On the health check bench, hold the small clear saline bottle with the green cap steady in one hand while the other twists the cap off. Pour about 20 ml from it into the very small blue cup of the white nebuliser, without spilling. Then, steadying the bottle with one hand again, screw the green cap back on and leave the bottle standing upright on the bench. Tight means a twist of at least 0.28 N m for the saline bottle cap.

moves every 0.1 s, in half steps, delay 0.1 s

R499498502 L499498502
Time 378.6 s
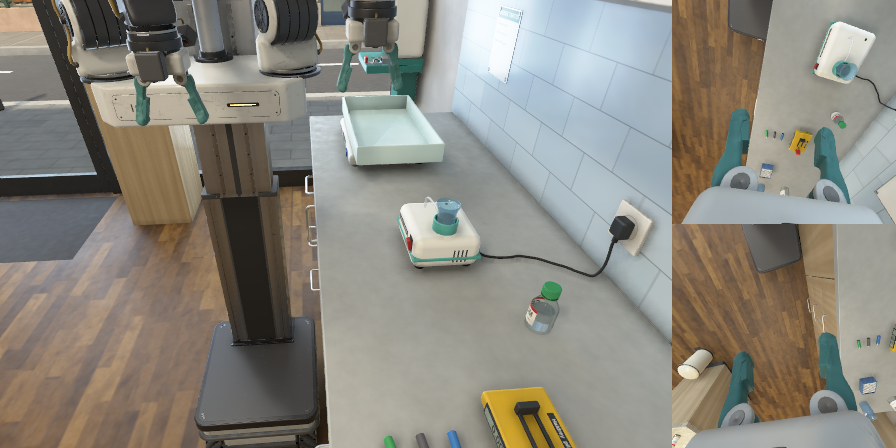C534 R437552398500600500600500506072e397458452 L512545413500600500600500506072e475456472

R499504502 L499502502
R498516503e500516500 L499516502e500516500
R498532503e499534502 L498532503e499534502
R499546502e500546500 L498546503e500546500
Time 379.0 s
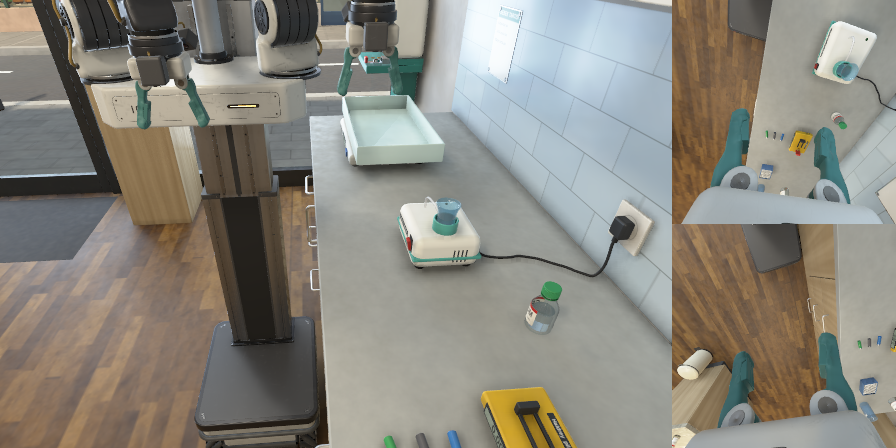C534 R437554399500600500600500506072e397459451 L512547413500600500600500506072e475456471

R499554502e504548495 L497552500e502546497
R499552502e502546497 L497552500e502546497
R497546500e500546500 L499548502e500546500
R497542500e499546502 L498542503e499546502
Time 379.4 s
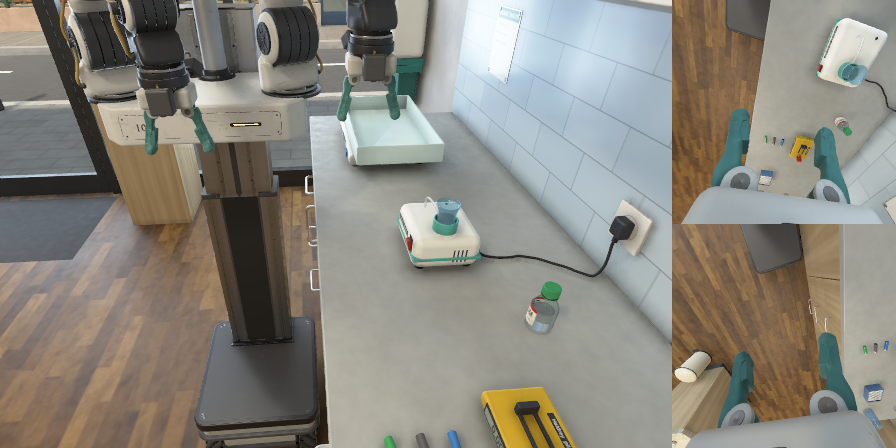C534 R437565398500600500600500506072e397468451 L512558412500600500600500506072e475466471

R498544503e499546502 L498544503e499546502
R498542503e499546502 L498542503e499546502
R498534503e496544505 L499534502e496546505
R499518502e495530506 L499516502e495532506
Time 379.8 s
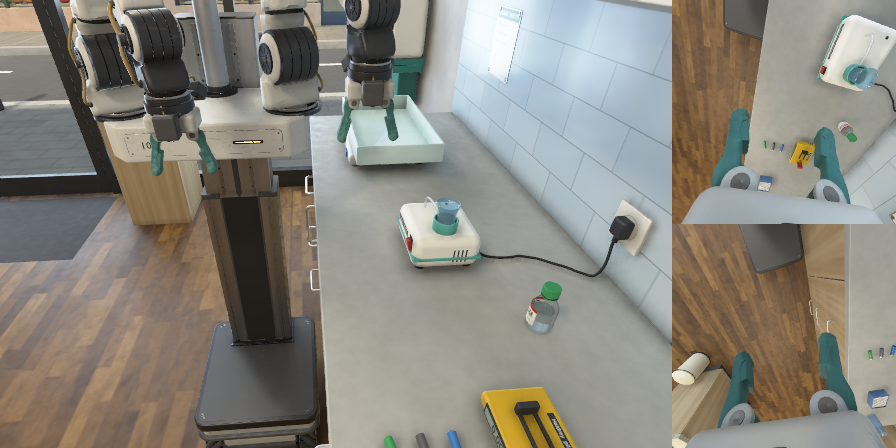C534 R437574398500600500600500506072e397478451 L512567413500600500600500506072e475475471

hold
hold
hold
hold
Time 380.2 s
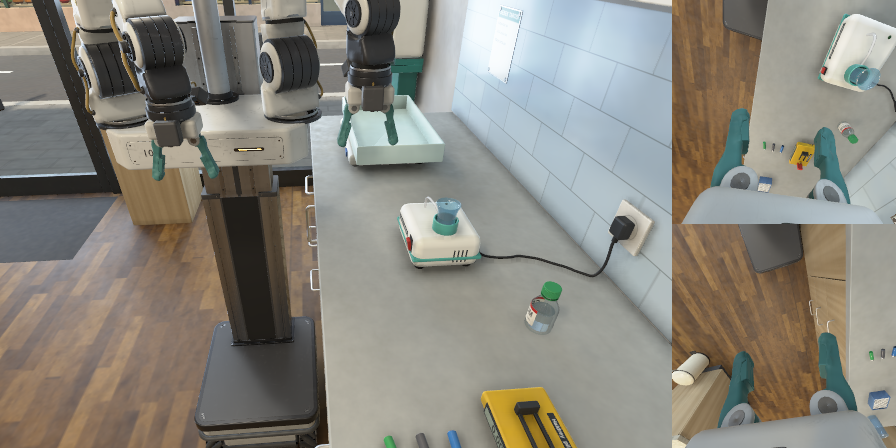C534 R437575399500600500600500506072e397481452 L512568413500600500600500506072e474479472

hold
R504500505500504500472 L500502500498496499494
R510500510500510500500 L504506498497488498500
R523500520500522500500 L512514497494476498500
R535500530500532500500 L519522495491466498500
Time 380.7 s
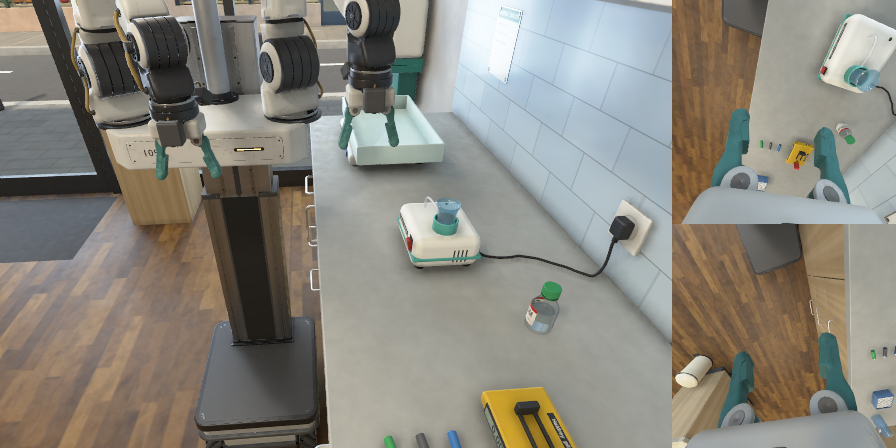C534 R438575400500600500600500501072e397481452 L512569412501600499599499511072e475479471

R548502539500544500500 L526530492487454497500
R559506545500552500500 L531534489485446496500
R565510550498558499500 L535536487482440497500
R567514551498560499500 L537536485482438497500
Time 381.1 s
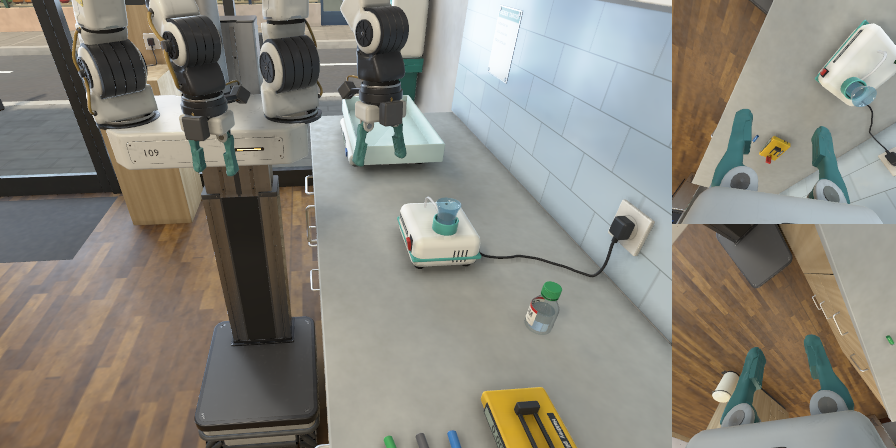C534 R449576407499600500595501470044e399482452 L518575410504600491590500543066e477479468

R564522551501562498500 L537536485481438498500
R561528549501562498500 L538534484478438499500
R556538545501562498500 L539532485478436499500
R550548541498562499500 L539530485477438500500
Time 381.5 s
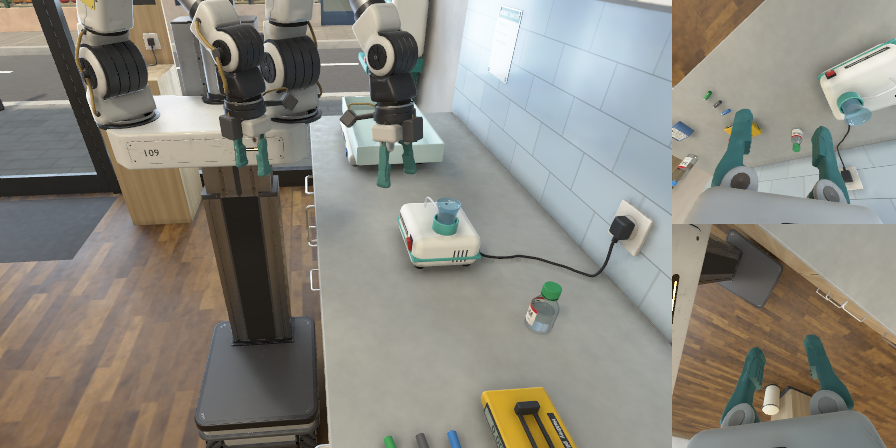C534 R462581417500600500574500433044e406484451 L526583406511598481564508576066e482480462

R540558533498560499500 L539528485476440502500
R531562526498558499500 L541528483474438501500
R519558517501550498500 L542526482473438502500
R511550511501540498500 L540526480472440504500
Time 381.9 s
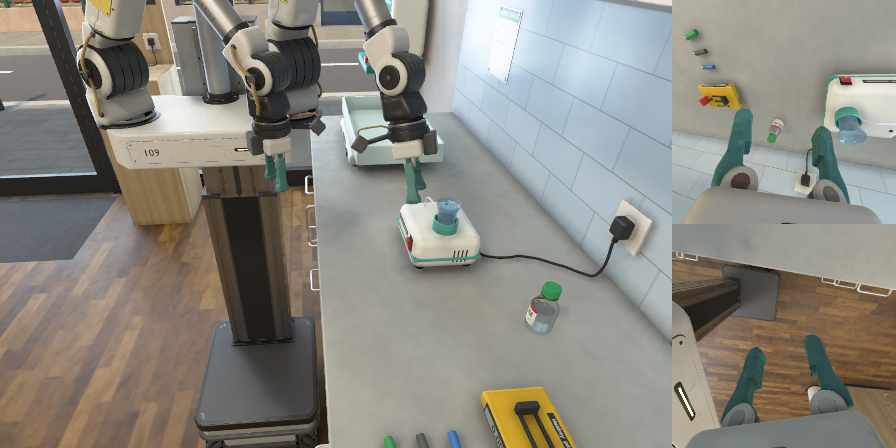C534 R470593423499600500541500409044e416488449 L535589403520594472527522594066e487482456

R505536506498528499500 L540524480469442504500
R502520504498516499500 L540524480469442504500
R499508504500508500500 L542522482468442506500
L543520480465444506500
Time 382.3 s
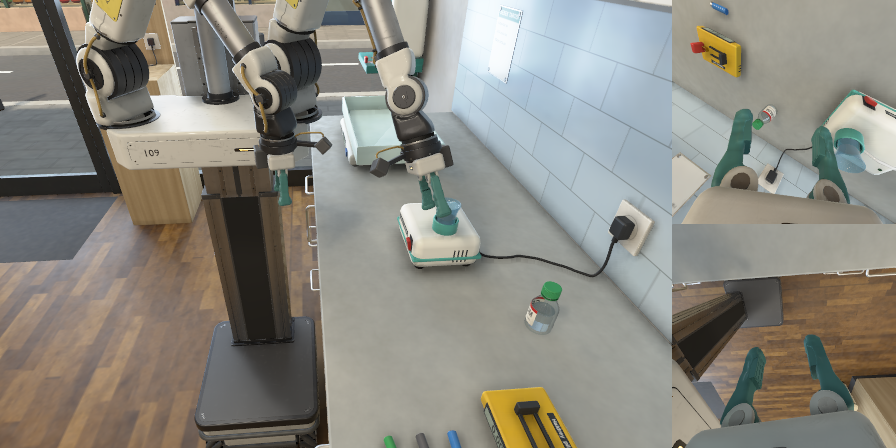C534 R472600424500600500525500403044e422492449 L543595399529589464487541590066e495485452

L543518480464446508500
L541518479462446506500
L543516477461448508500
L543518477458448508500e573550523
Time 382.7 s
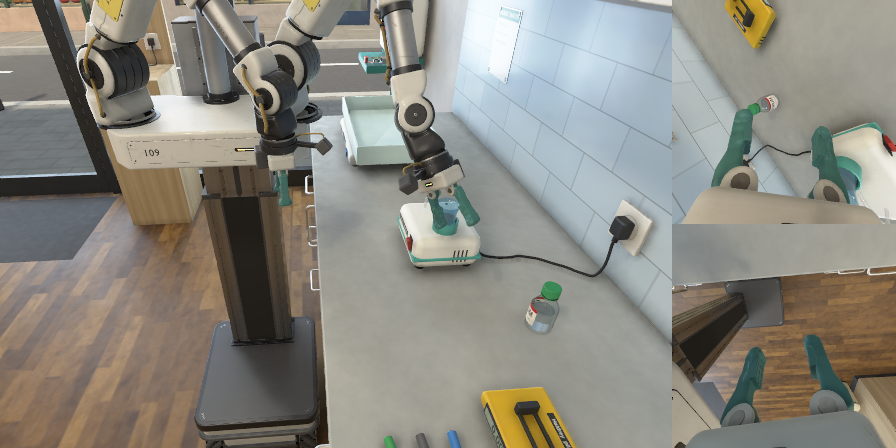C534 R472600424500600500524500403044e422492449 L552600395540581457454558567066e510491455

L543516477457448510500e570554524
L540518478457450510500
L540516480454452510500
L539518482454454510500
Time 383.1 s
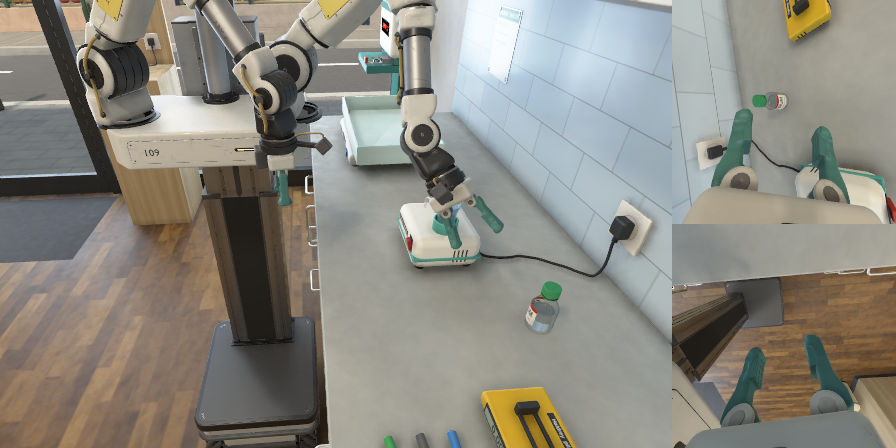C534 R472600424500600500524500403044e422492449 L561604390551571452432568528066e524501460

L539518482453454509500
L538518484453456509500
L537518485450456509500
L535518487449458511500
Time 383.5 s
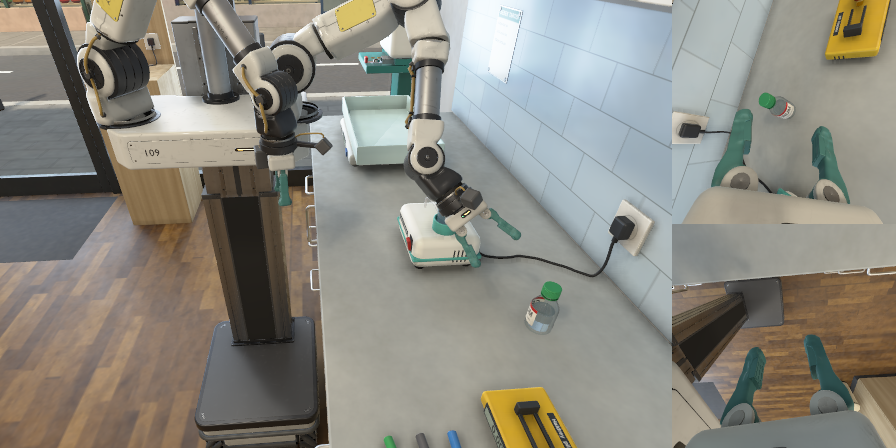C534 R472600424500600500524500403044e422492449 L569608387562559449425564484066e535516465

L533518487447460510500
L531518489447462510500
L529520492446462509500
L528522493446462509500
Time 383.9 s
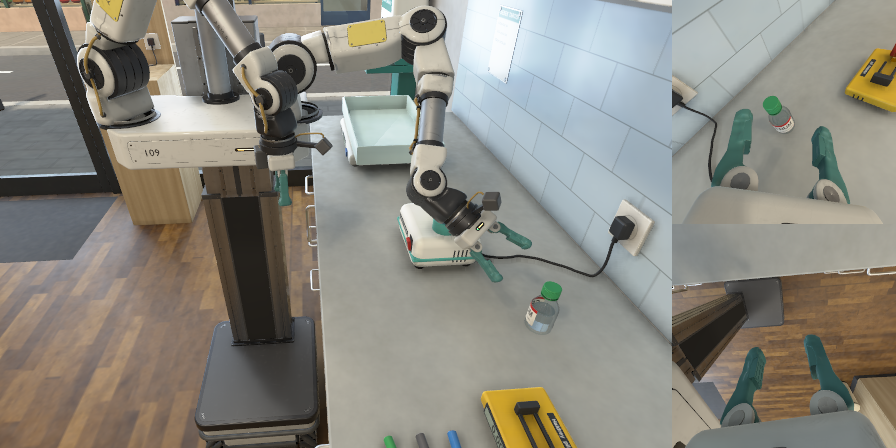C534 R472600424500600500524500403044e422492449 L576613384572546449431545444066e542534469

L525524497447464507500
L523522500448468505500
L517520501454472505500
L512516501460478502500
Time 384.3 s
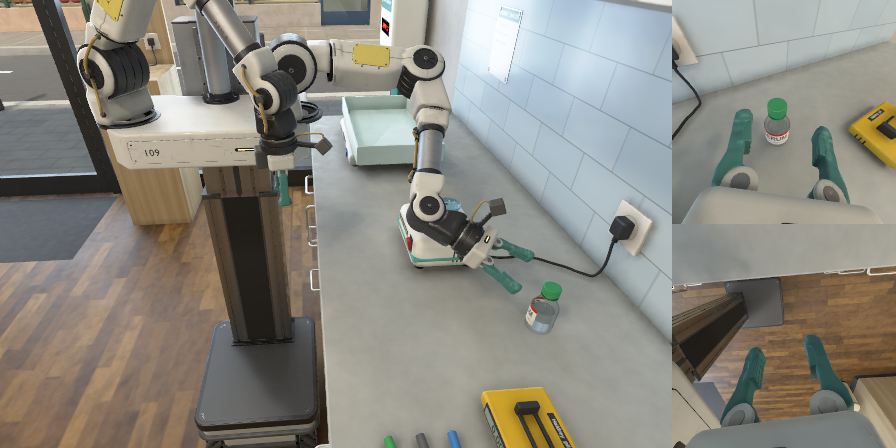C534 R472600424500600500524500403044e422492449 L582618383582533453446516417066e543552471

L507512500472484501500
L503506502483490502500
L500500503492496501500
hold
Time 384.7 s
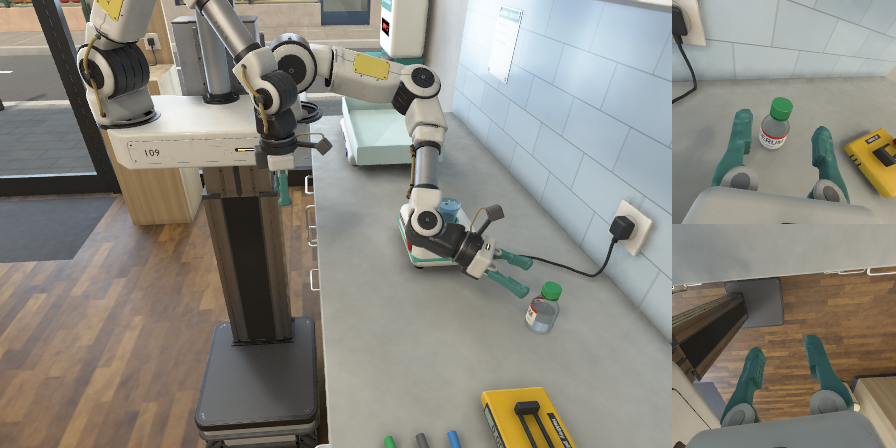C534 R472600424500600500524500403044e422492449 L584620383586527457455500411066e542562470

hold
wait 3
R496498502 L496496502
R495498504 L496494502
hold
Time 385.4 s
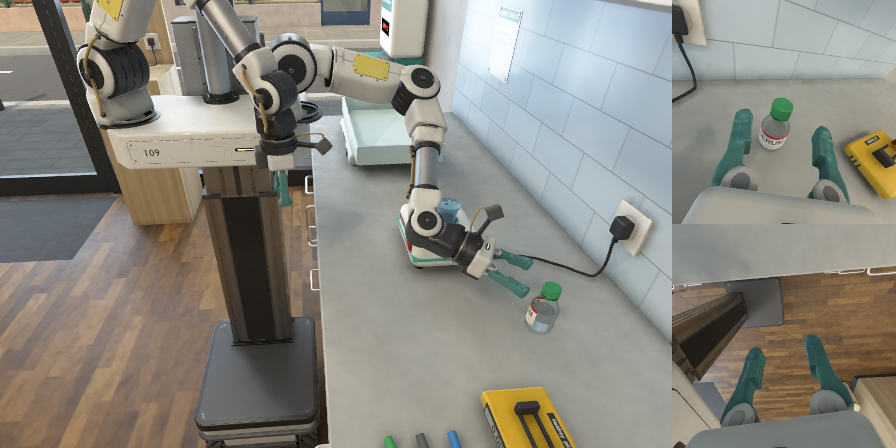C534 R472600424500600500524500403044e422492449 L583620383586526456455500411066e541562471

hold
hold
L501502498500494500500
R497498500 L505506496500488500500
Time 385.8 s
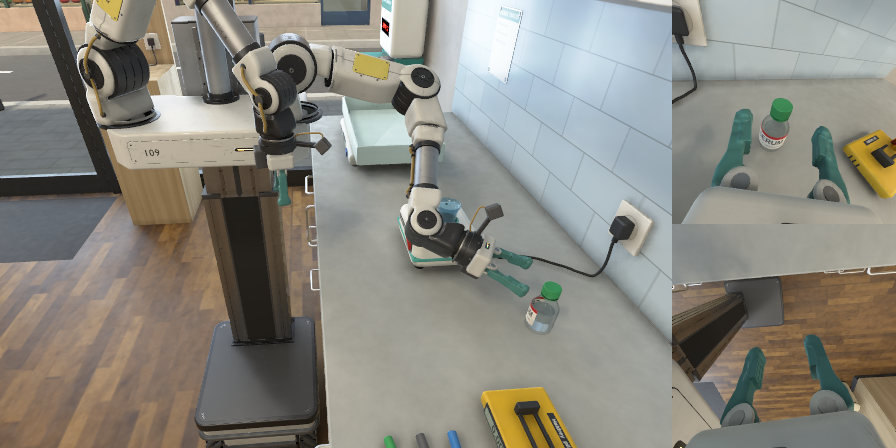C534 R471600425500600500524500403044e422492449 L583620383586526457455500411066e542562471

L509512492500476500500
L514518488500468500500
L517524485500466500500
L520530487500470500500
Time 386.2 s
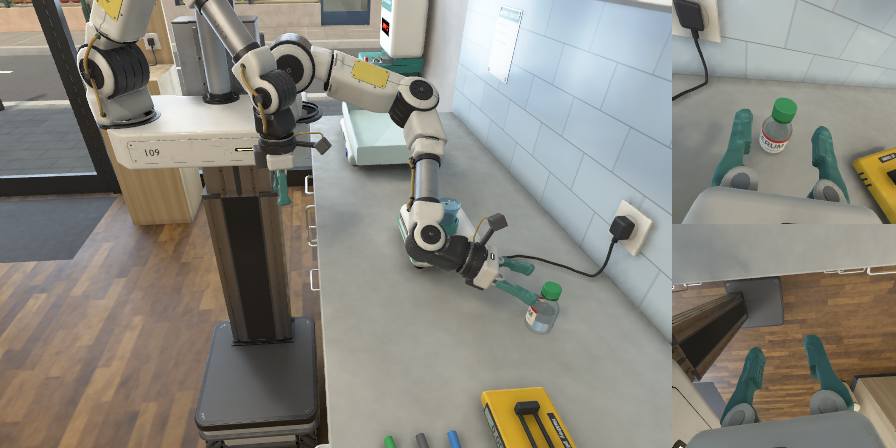C534 R471600424500600500524500403044e422492449 L586623381592526472471500404066e540566464

L526536492500480500500
L532540494500490500500
L535542497
L532542497
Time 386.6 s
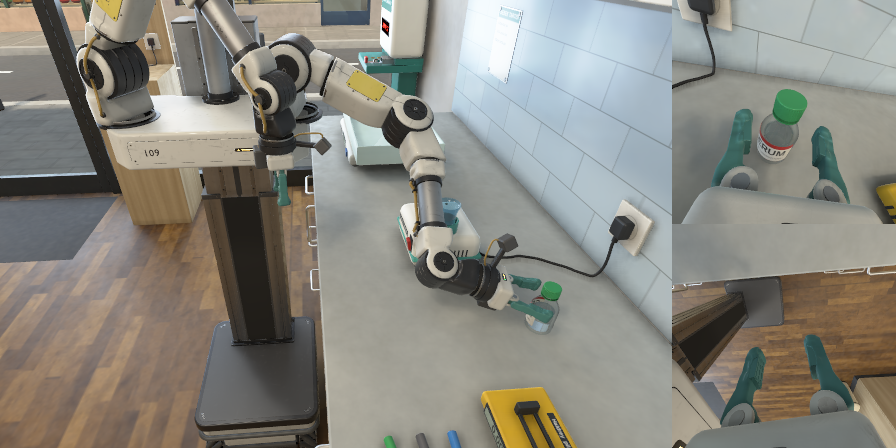C534 R471600424500600500524500403044e422492449 L592631379595526484483500401066e536573454

L525532497500500500500
L516522499
hold
hold
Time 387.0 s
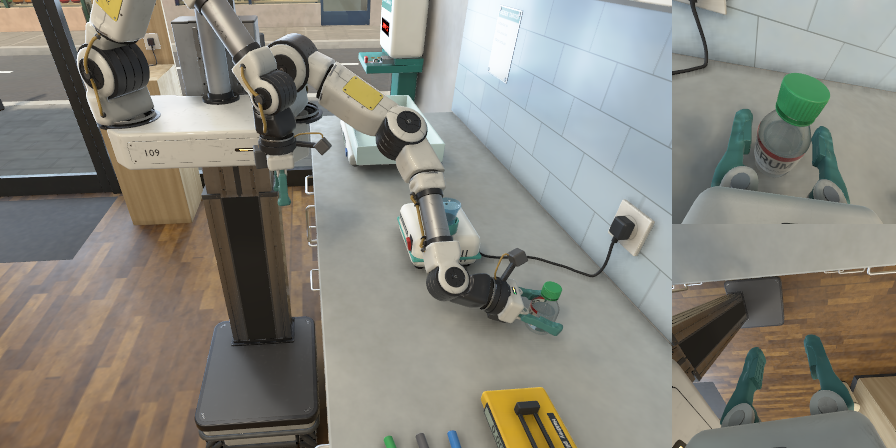C534 R471600424500600500524500403044e422492449 L597638378595526484483500401066e532577448

L499496502
L499498502500500500471
hold
hold
